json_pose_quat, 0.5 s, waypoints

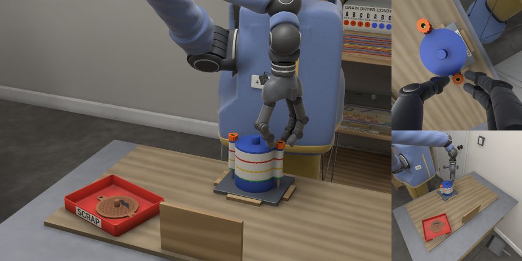R 575 35 175, 1 0 -100, -65 76 -1, 31, tips 0 -27 177, 15 26 178, -15 26 178. Base. Camera 2094 104 874, -90 -17 -41, -18 98 -1
{"arm": {"position": [0.575, 0.035, 0.175], "rotation": [0.003, -0.346, 0.938, -0.002], "gripper": 0.031, "thumb": [0.000, -0.027, 0.177], "index": [0.015, 0.026, 0.178], "middle": [-0.015, 0.026, 0.178]}, "base": [0.000, 0.000, 0.000]}

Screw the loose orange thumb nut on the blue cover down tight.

{"arm": {"position": [0.576, 0.037, 0.175], "rotation": [0.002, -0.739, 0.673, -0.001], "thumb": [0.000, -0.028, 0.177], "index": [0.015, 0.027, 0.178], "middle": [-0.015, 0.027, 0.178]}}
